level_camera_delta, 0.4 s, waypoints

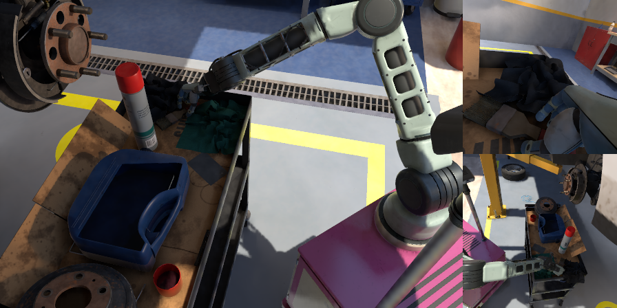R -163 897 908, -36 88 -30, -64 -1 77, 20, tips 13 17 105, 13 62 105, 5 37 63, -8 34 56, -18 33 50. Camera 1705, -1 78 63, 100 1 0

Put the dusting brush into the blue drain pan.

R500498500500500500493t500505500i500495500m500500500r499500500l500500500
